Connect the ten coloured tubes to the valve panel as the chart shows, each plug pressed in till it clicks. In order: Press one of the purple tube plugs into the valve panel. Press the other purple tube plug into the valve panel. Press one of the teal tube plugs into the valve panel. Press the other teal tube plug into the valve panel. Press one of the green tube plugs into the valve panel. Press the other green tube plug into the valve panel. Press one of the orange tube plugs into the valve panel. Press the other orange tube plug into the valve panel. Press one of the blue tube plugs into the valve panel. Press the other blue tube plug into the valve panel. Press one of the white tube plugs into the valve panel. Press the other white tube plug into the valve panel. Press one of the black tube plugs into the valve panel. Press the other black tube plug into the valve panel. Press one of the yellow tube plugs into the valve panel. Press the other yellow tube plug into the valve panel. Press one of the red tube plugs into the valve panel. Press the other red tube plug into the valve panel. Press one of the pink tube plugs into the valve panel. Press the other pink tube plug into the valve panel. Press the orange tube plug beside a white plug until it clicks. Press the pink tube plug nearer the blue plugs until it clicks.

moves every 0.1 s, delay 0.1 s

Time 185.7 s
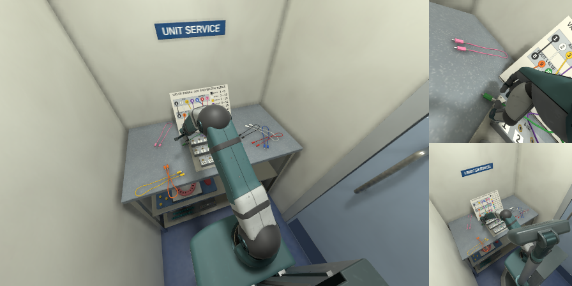C547 R448673412499600500454500589013t517528606i517566608m506544575e497565328 E481547

R498499502502493496500i500499500
R496497503505487492500i500499500
R494496504509481489500
R493496504511478487500
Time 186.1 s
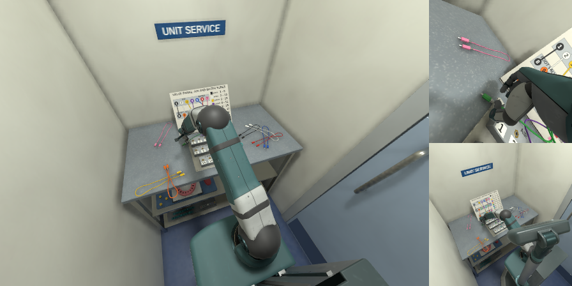C547 R447673413507600505443499582013t517528606i517566608m506544575e497566328 E481547

R494496504509481489500
R496497503507486492500
R498499501504493496500
R500500499501497498500
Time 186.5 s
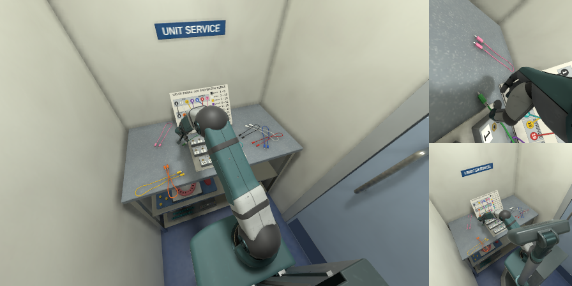C547 R446671415517596521424500565013t517528606i517566608m506544575e495566328 E481547

hold
hold
R500508499498503502500
R501516497497506504500
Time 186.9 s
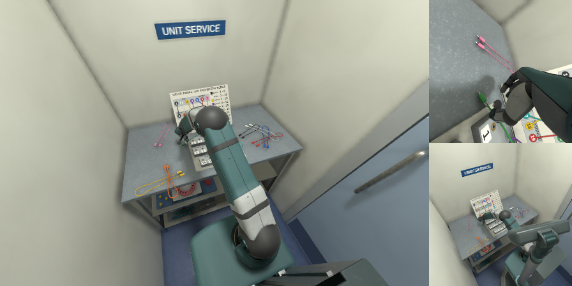C547 R446671415518596521424500565013t517528606i517566608m506544575e495566328 E481547

R502522497496506504500
R502521498497505503500
R501518499
R500515499
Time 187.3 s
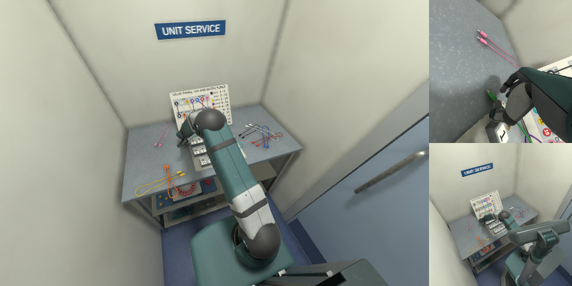C547 R446680414515598515429500571013t517528606i517566608m506544575e494569330 E481547

R500509500500500500500
hold
hold
Rt500505500i500495500
hold
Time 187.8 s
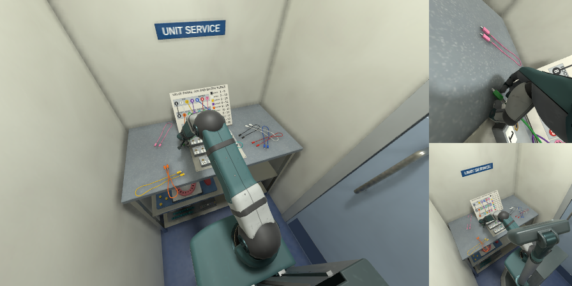C547 R446683414515598515429500571013t517528606i517566608m506544575e493572331 E481547

hold
Ri501495500
Rt500501500i501495500
Rt500501500i501495500
